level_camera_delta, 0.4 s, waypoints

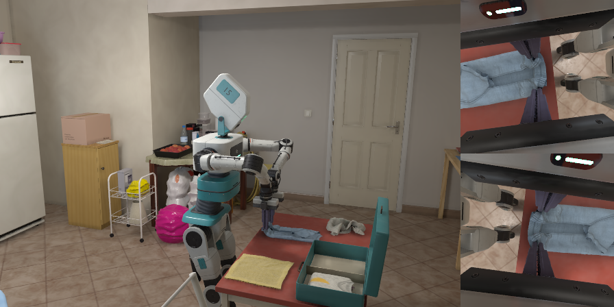R 193 843 2077, 2 100 7, 94 1 -35, 3. L 231 842 2174, -2 100 -6, -94 0 34, 3. Base. Camera 895, 0 21 98, 100 0 0

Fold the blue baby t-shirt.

R536457487500500500499 L536458487500500500498 B500500500
